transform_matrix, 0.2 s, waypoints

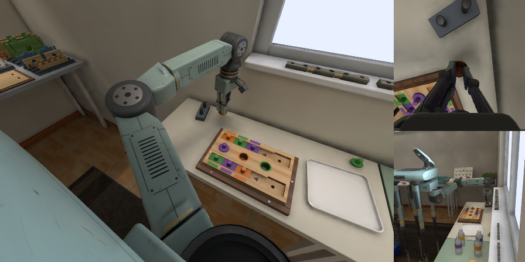R 735 235 94, 1 0 -100, 97 -24 1, 13. Base. Camera 223 43 514, 58 37 -73, 54 -84 0
matrix: 0.235 0.972 0.008 0.735 0.972 -0.235 0.005 0.235 0.007 0.006 -1.000 0.094; gripper: 0.013
base: 0.000 0.000 0.000

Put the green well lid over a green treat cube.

matrix: 0.235 0.972 0.002 0.698 0.972 -0.235 -0.001 0.195 -0.001 0.002 -1.000 0.097; gripper: 0.008
